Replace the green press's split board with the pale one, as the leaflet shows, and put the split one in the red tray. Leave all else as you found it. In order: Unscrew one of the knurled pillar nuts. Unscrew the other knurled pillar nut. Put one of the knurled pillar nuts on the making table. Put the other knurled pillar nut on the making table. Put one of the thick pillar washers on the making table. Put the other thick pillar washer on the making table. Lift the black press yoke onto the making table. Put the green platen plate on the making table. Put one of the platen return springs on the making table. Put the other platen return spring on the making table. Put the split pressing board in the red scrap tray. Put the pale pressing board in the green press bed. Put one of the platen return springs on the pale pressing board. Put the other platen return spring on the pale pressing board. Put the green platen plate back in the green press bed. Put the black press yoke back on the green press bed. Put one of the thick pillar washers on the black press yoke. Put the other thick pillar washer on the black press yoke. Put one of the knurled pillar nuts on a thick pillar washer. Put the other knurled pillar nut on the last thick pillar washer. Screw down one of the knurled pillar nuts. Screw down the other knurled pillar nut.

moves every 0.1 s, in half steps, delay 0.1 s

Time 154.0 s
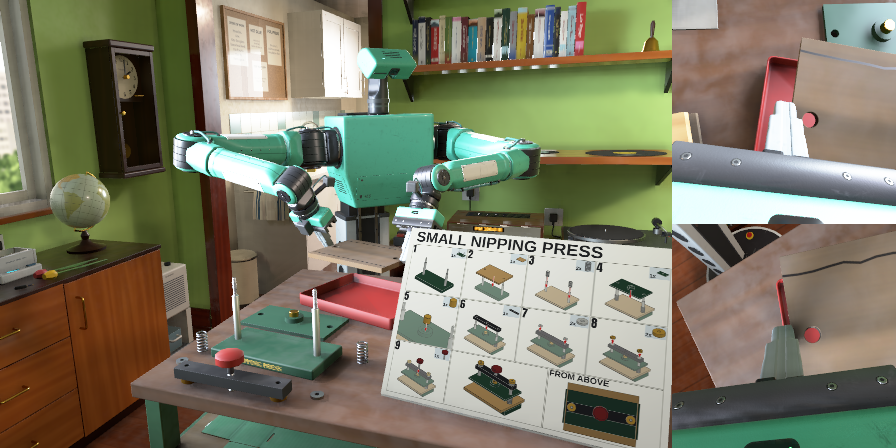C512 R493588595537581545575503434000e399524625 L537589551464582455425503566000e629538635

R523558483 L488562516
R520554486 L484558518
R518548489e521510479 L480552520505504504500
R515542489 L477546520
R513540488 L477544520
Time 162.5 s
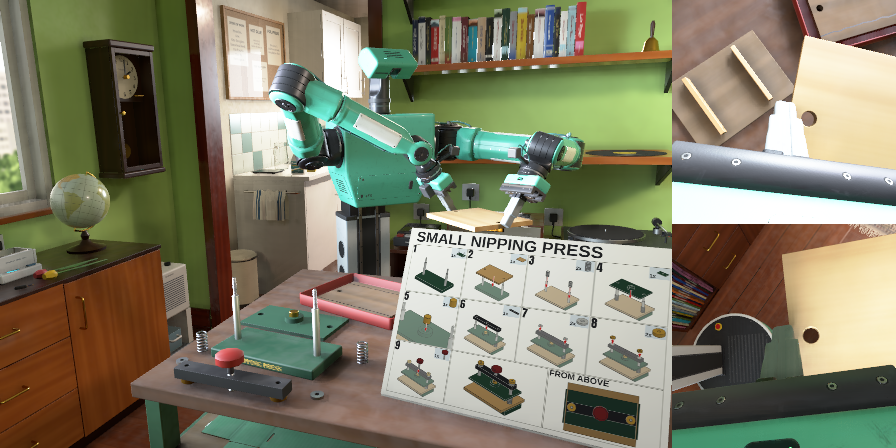C512 R580573629550583525539504408000e471485599 L599572570449582474461505592000e672537665

R508490470494508495500
hold
hold
hold
B497496502
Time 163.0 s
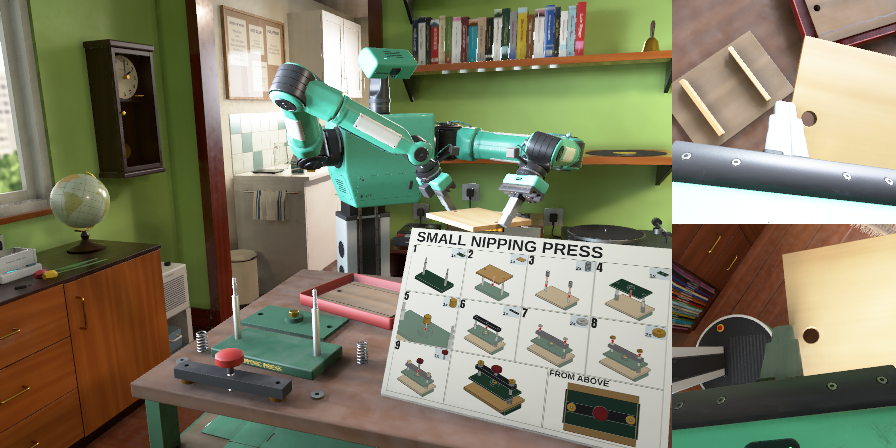C512 R580573630550583525539505408000e471484599 L599572571449582474461505592000e672536665

B493488505
B488479508
B482471511
B478464515
B474457517
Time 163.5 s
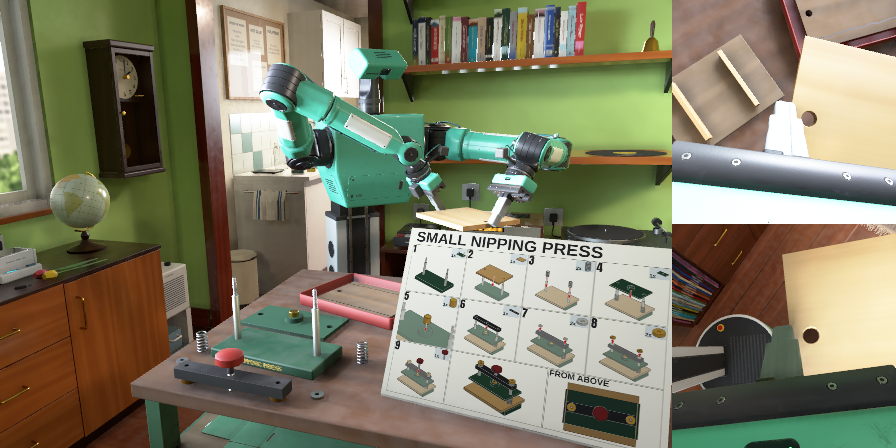C512 R571573634549583527542505409000e464484600 L592572575450582473458504591000e664536671

B472453519
B469448521
B467445522
B466442523
B466442524
